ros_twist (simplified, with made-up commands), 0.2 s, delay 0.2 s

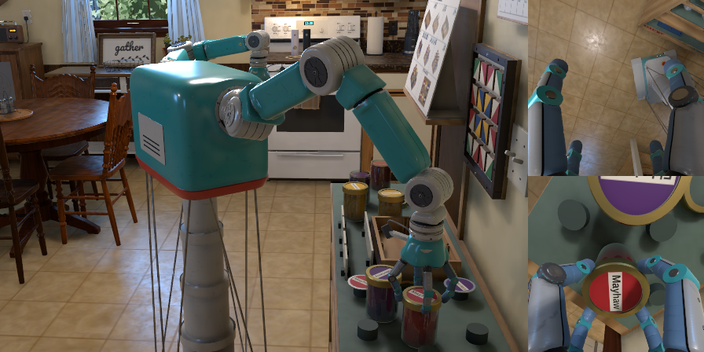R 124 -750 105, 0 0 -100, 82 -57 0, 66, tips 0 -39 123, 39 0 123, 0 40 122, -40 0 122. L 389 341 256, 0 0 -100, 53 -85 0, 126, tips 0 73 123, 73 0 123, 0 -73 123, -73 0 123. Base. Camera -612 -1466 687, 46 83 -32, 87 -50 -2

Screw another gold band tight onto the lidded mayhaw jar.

right_twist: {linear: {x: 0.002, y: -0.007, z: 0.013}, angular: {x: 0.00, y: 0.00, z: 0.00}}
right_gripper: {position: 0.051}
right_thumb: {thumb_x: 0.000, thumb_y: 0.000, thumb_z: 0.000}
right_index: {index_x: 0.000, index_y: 0.000, index_z: 0.000}
right_middle: {middle_x: 0.000, middle_y: 0.000, middle_z: 0.000}
right_ring: {ring_x: 0.000, ring_y: 0.000, ring_z: 0.000}
left_twist: {linear: {x: 0.000, y: 0.000, z: 0.000}, angular: {x: 0.00, y: 0.00, z: 0.00}}
left_gripper: {position: 0.126}
left_thumb: {thumb_x: 0.000, thumb_y: 0.000, thumb_z: 0.000}
left_index: {index_x: 0.000, index_y: 0.000, index_z: 0.000}
left_middle: {middle_x: 0.000, middle_y: 0.000, middle_z: 0.000}
left_ring: {ring_x: 0.000, ring_y: 0.000, ring_z: 0.000}
cmd_vel: {linear: {x: 0.000, y: 0.000}, angular: {z: 0.00}}
